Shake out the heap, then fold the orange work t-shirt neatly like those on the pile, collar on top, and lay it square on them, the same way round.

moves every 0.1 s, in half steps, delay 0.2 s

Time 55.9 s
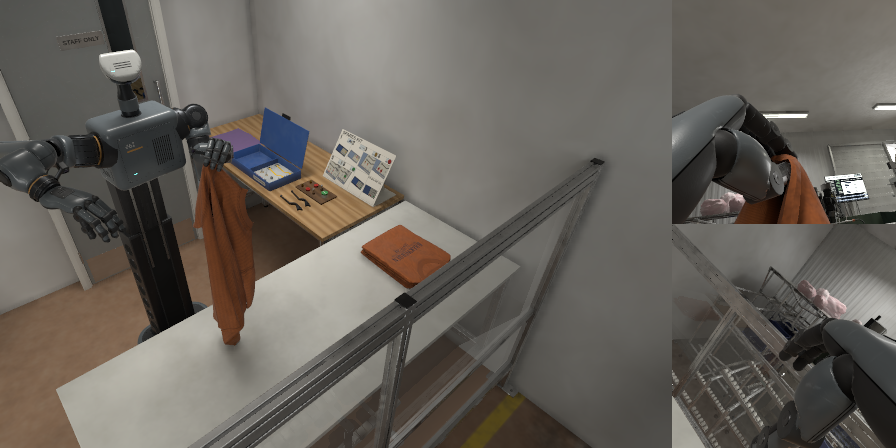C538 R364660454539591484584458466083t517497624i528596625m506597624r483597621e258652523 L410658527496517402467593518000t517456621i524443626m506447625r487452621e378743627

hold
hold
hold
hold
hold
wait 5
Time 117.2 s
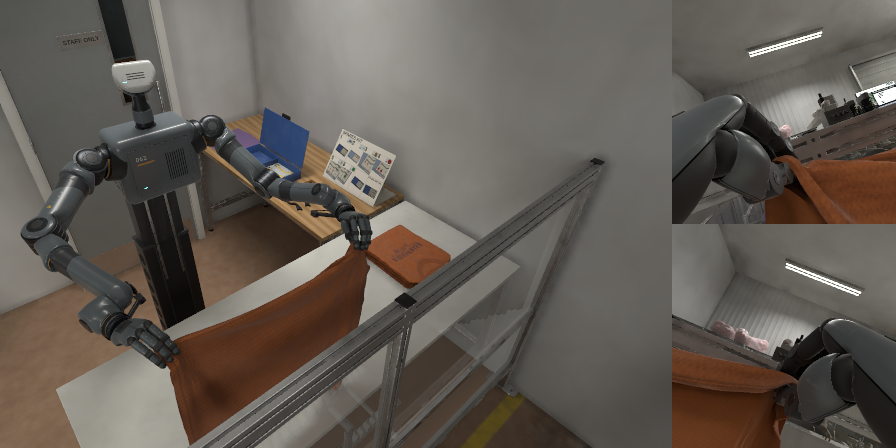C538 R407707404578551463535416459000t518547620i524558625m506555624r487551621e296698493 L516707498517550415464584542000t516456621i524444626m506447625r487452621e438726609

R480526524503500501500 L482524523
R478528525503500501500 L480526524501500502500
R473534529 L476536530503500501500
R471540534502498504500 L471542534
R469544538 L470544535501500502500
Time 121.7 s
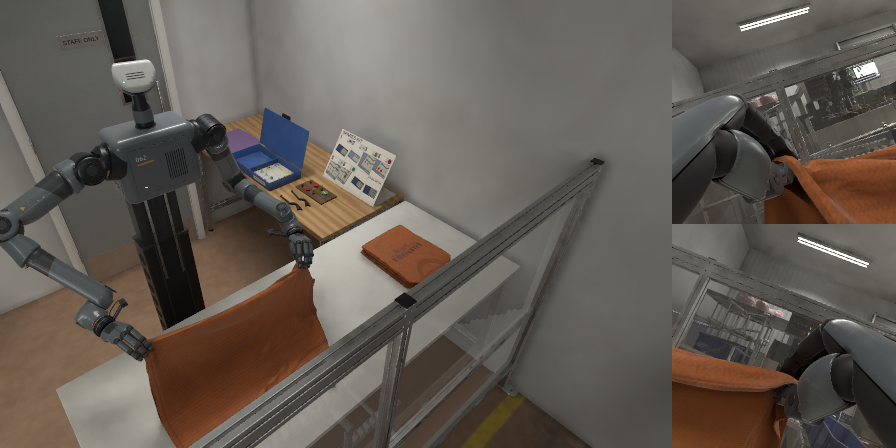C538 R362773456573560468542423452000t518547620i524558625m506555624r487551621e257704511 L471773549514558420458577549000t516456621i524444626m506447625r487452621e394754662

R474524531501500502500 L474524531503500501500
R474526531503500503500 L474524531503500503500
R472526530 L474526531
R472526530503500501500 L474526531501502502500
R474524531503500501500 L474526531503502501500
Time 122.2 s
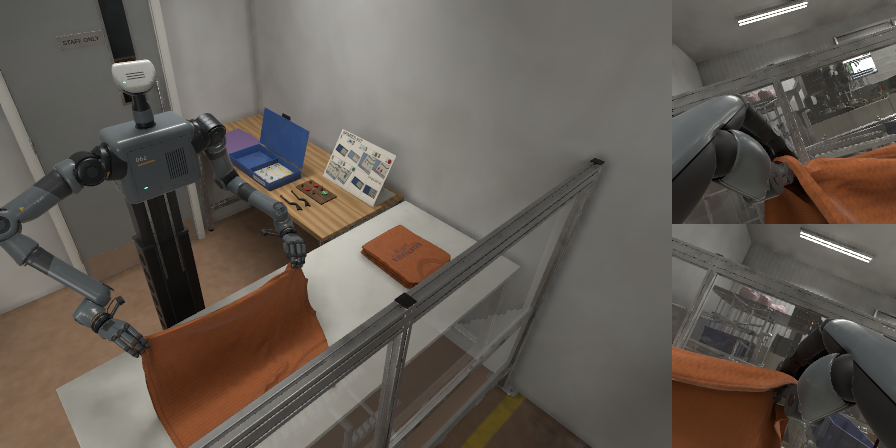C538 R354781465572563469544426449000t518547620i524558625m506555624r487551621e253704514 L463781559512561421456574551000t516456621i524444626m506447625r487452621e383753667

R474524531503500501500 L474526531503500503500
R474524531502500504500 L474524531
R472526532 L474524531501500502500e481490521
R473526529503500501500 L474526531503500501500e491486530
R474526531 L474526531503500503500e486488523
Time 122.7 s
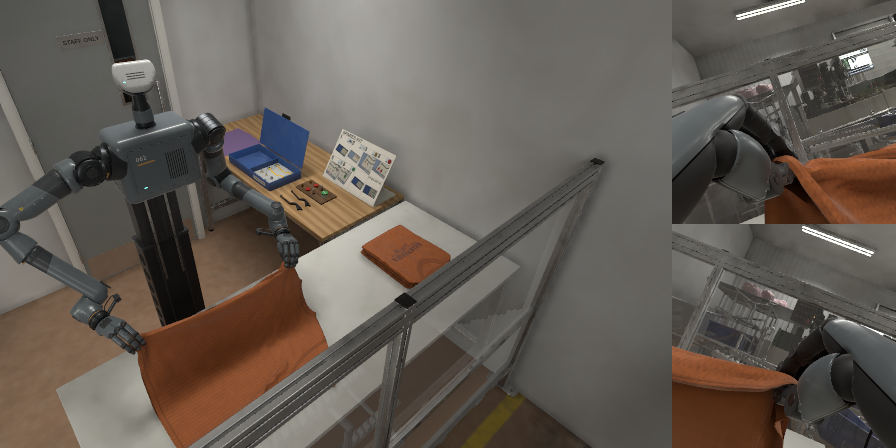C538 R348787472570565470545427448000t518547620i524558625m506555624r487551621e251705516 L457787566511562422455573552000t516456621i524444626m506447625r487452621e376752669

R474524531503500501500 L474526531e477492512
R473524529503500503500 L475524528501500502500e482492514
R483514516 L484514518e492492512
Le500496504
hold
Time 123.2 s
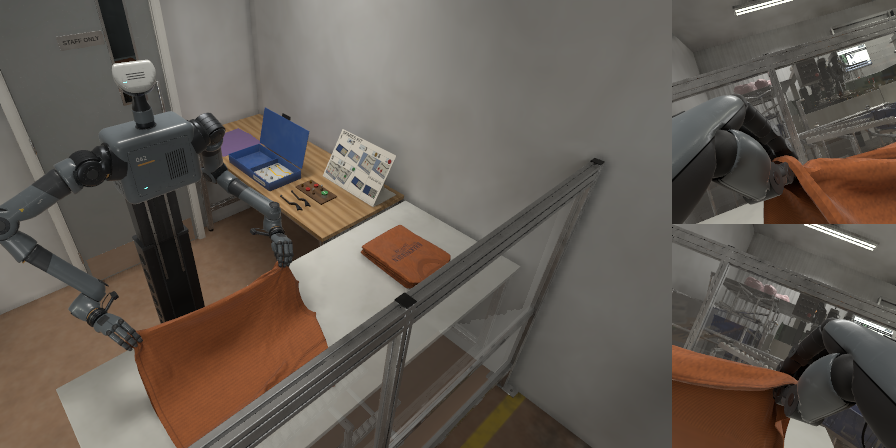C538 R341794481570566472546429446000t518547620i524558625m506555624r487551621e249706519 L450795574510564423454571553000t516456621i524444626m506447625r487452621e371749675

hold
hold
hold
hold
hold
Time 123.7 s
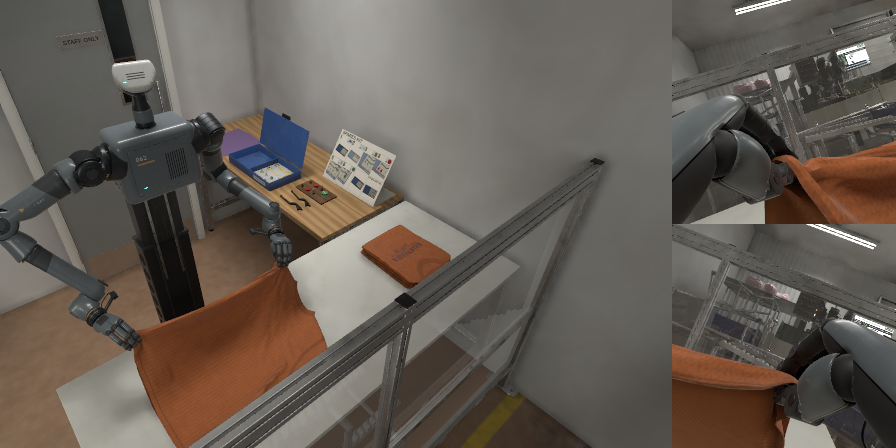C538 R340795481569566472546429446000t518547620i524558625m506555624r487551621e249706519 L449795575510564424454571553000t516456621i524444626m506447625r487452621e371748675

hold
hold
hold
hold
hold
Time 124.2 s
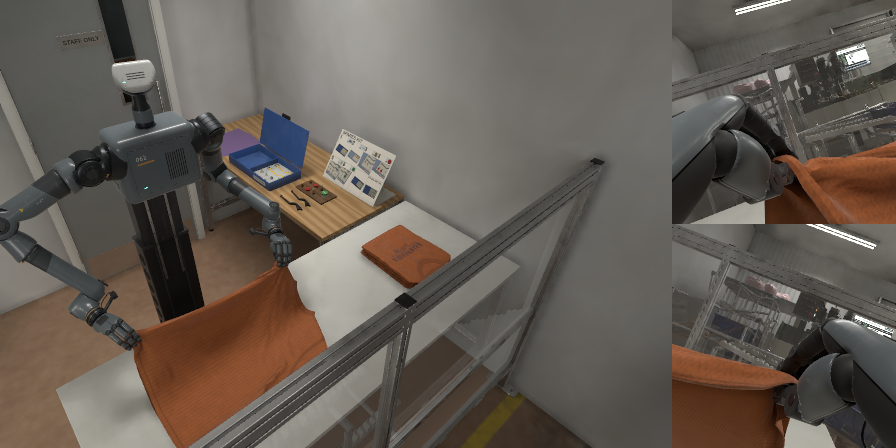C538 R340795481569566472546429446000t518547620i524558625m506555624r487551621e249706519 L449795575510564424454571553000t516456621i524444626m506447625r487452621e371748675

hold
hold
hold
hold
hold
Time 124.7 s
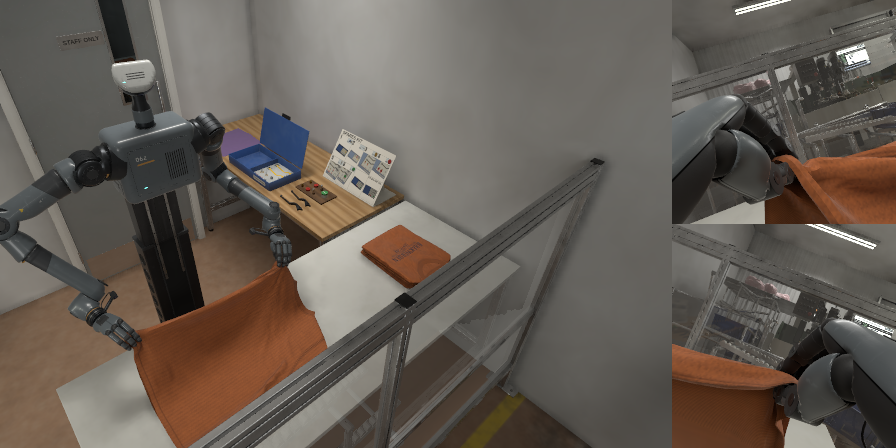C538 R340795481569566472546429446000t518547620i524558625m506555624r487551621e249706519 L449795575510564424454571553000t516456621i524444626m506447625r487452621e371748675

hold
hold
hold
hold
hold
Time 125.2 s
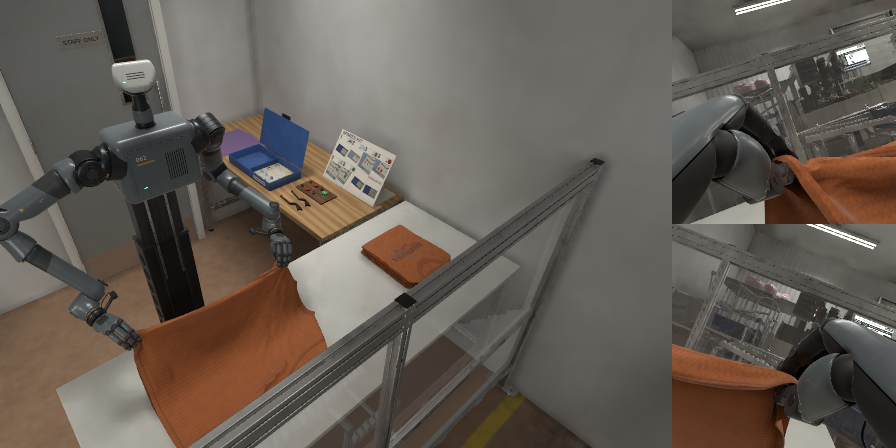C538 R340795481569566472546429446000t518547620i524558625m506555624r487551621e249706519 L449795575510564424454571553000t516456621i524444626m506447625r487452621e371748675

hold
R490512513 L490512513e497496508
R480524524 L480524524503500501500e493492514
R475530528 L473530529e485492511
R477530528 L475528528e488492507
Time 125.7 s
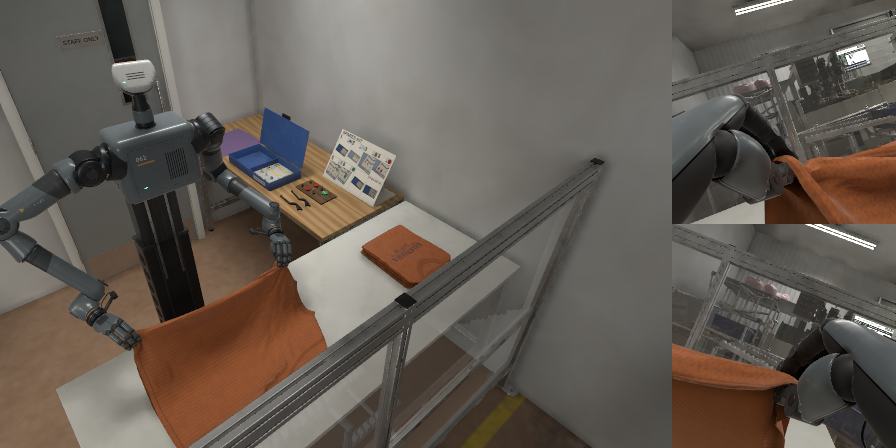C538 R339797483569567472546430446000t518547620i524558625m506555624r487551621e248708520 L448797576510564424454571553000t516456621i524444626m506447625r487452621e370747677

R477536528501500502500 L477536528503500501500e498492510
R480542524504500505500 L480544524506500504500e500496509
R481546521507500506500 L482546523507502506500e496500502
R479546522507500506500 L482544523505500507500e495502498
R479544522505500507500 L482544523504500505500
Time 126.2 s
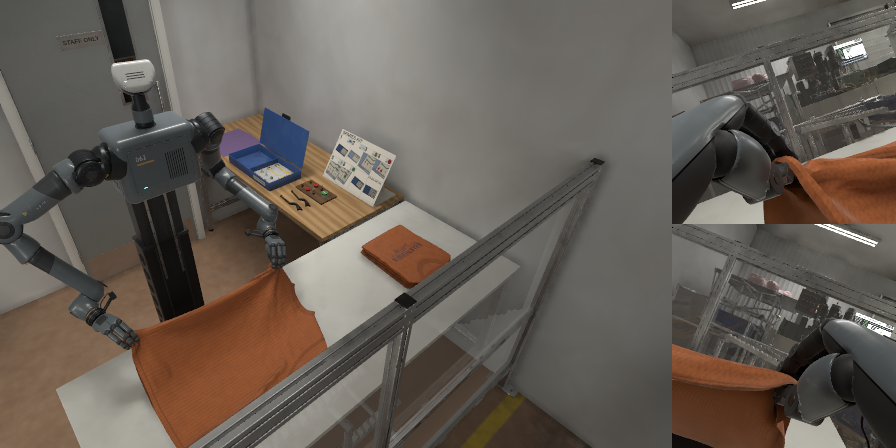C538 R333805489568568473547431446000t518547620i524558625m506555624r487551621e248712522 L442805583509566426453569555000t516456621i524444626m506447625r487452621e369746679

R481542521504500505500 L479542522506500504500
R487526515503500503500 L489526514
L496510506
hold
hold
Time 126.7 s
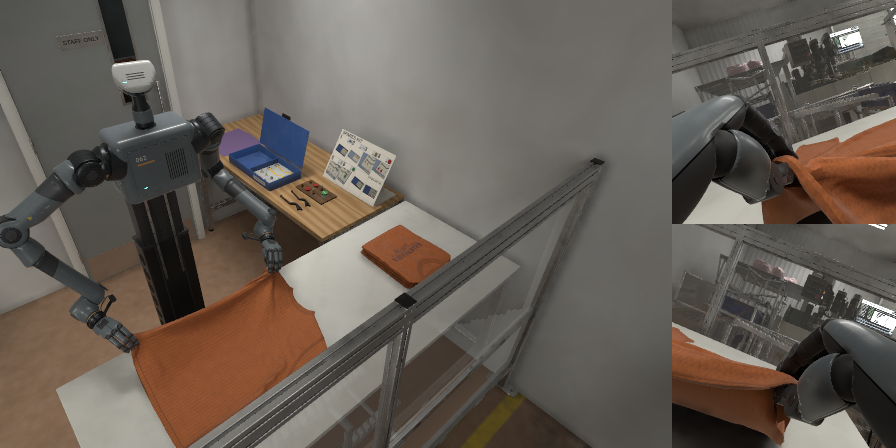C538 R328816495565572476550435442000t518547620i524558625m506555624r487551621e249718525 L437816588506570428450564558000t516456621i524444626m506447625r487452621e367746678

R500500500
R500500500
hold
hold
hold
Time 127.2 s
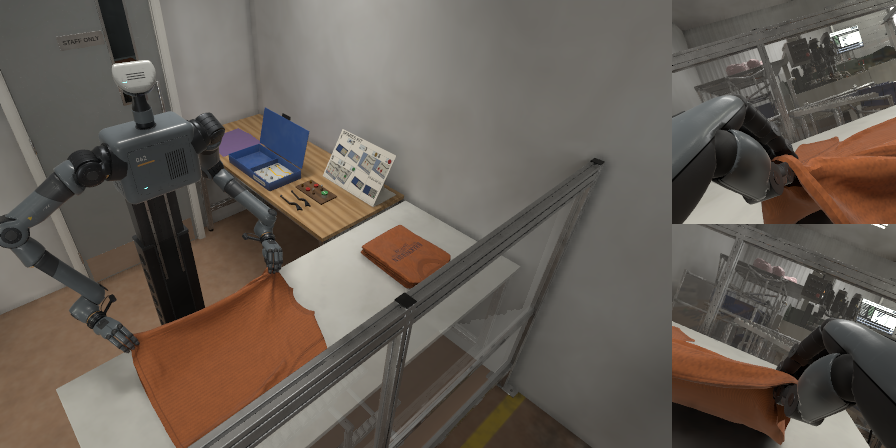C538 R328816495565572476550436442000t518547620i524558625m506555624r487551621e249718525 L437816589506570429450564558000t516456621i524444626m506447625r487452621e367746678

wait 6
R498508501508500508500 L500508500508500508500
R498514501516500512500e502484486 L500516500515500513500
R501516502519500513500e504482483 L499518503518500516500
R501518502518500516500 L500518500518500516500
R499518503518500516500 L498518501518500516500
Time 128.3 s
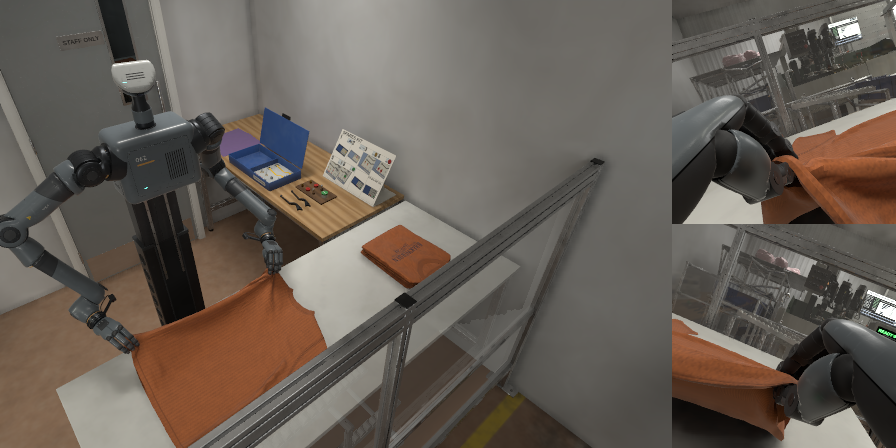C538 R328819495561577482554443438000t518547620i524558625m506555624r487551621e249715523 L437819589501575433446557563000t516456621i524444626m506447625r487452621e372745682

R498518501518500516500 L498516501517500514500
R498518501518500516500 L498518501517500514500
R500516500517500514500 L498518496517500514500
R503516497516500517500 L500514491519502513500
R508512492514500518500 L505512491519500513500e699418485
